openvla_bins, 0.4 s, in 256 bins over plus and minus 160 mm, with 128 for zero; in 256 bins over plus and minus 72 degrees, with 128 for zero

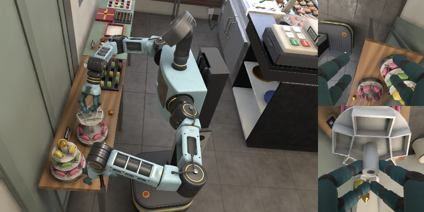R -339 18 1286, -23 94 26, 96 27 -11, 17, tips 19 -17 131, 19 17 131, -19 6 128, -19 -8 128. L -227 270 1036, -17 51 84, -95 13 -27, 63, tips 19 40 131, 19 -40 131, -19 -40 131, -19 40 131. Base. Camera 1203, 11 -68 -73

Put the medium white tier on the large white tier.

122 158 161 129 129 129 5 128 128 128 128 128 128 128 128 128 128 128 128 128 128 128 128 128 128 145 128 128 128 128 128 128 128 128 128 128 128 128 128 128 128
